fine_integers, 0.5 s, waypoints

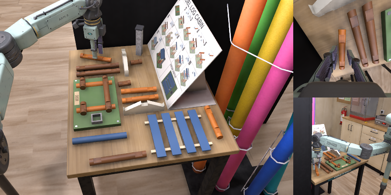R 452 607 43, 0 0 -100, -28 -96 0, 29. Base. Camera 569 -360 773, 8 68 -73, 100 -8 3
45157,60687,4342,31094,-4375,-35,2891,0,0,0

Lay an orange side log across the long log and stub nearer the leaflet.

44575,60934,2142,31104,-4345,-32,2889,-23,33,0
